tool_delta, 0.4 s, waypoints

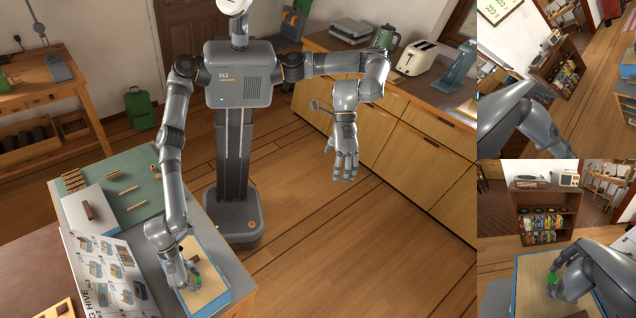R -105 939 344, 47 88 12, 3 12 -99, 11, tips 16 27 124, 25 64 125, 6 45 64, -14 43 56. L 321 644 599, 0 100 0, -9 0 100, 96, tips 17 13 122, 29 -106 123, 6 -107 125, -18 -107 121. Base. Camera 1088, 3 73 69, 100 -3 0

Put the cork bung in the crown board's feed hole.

R511480467501502500516t500489500i501512500m500500509r500498507 L500500500
